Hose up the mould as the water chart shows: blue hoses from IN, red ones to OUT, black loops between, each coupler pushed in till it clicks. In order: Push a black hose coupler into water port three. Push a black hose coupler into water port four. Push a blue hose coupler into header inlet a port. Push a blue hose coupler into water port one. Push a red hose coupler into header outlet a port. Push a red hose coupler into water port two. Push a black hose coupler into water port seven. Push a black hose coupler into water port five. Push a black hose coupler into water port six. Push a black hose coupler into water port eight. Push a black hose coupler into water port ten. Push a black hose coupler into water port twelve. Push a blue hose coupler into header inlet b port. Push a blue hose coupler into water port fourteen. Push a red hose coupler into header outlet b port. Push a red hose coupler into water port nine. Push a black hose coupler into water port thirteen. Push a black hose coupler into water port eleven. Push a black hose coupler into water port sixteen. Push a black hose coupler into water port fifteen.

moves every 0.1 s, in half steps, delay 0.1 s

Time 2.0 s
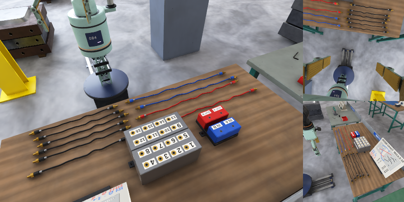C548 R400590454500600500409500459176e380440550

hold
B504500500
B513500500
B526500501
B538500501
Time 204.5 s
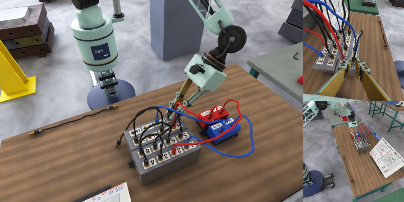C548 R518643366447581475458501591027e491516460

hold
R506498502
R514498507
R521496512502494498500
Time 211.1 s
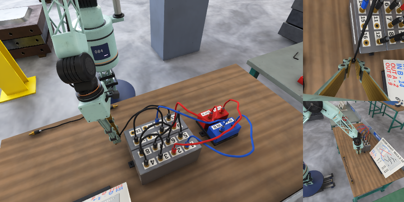C548 R457660352522597489511486402016e420490438

R518450553508532471500
R530442552506538468500
R541434541506544470500
R557426522504550472500
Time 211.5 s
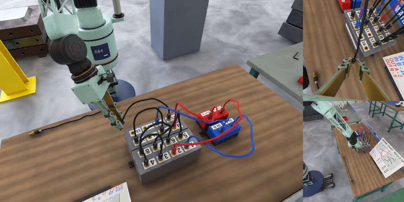C548 R463648363537591483480490403016e416477448

R566428501502552474500
R570440481500548478500
R565454467495546482500
R557464460493540483500
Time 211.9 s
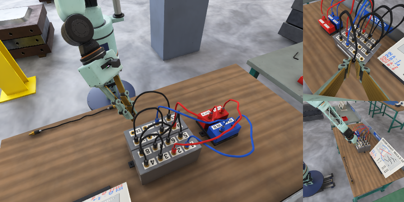C548 R477635360542585468444496417016e421470457

R551472462491536485500
R545486455493528489500
R542500451494518494500
R536512453496510498500
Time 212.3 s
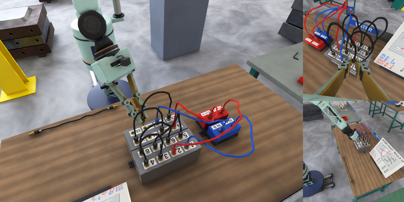C548 R487632351540581457428498431016e428472458

R527518458496504498500
R518518471
R509514485
R502506494
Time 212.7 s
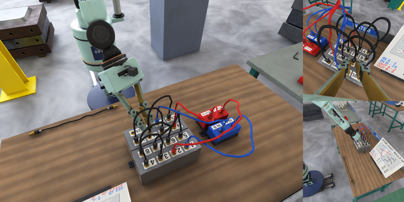C548 R491636345539580455426498432016e431476454

hold
hold
hold
R500506500500500502500
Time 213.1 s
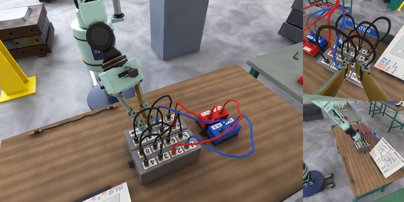C548 R491636345540580454427498432016e431477453

R500512498500500504500
R502514498
R500512500
R500512500500502500500
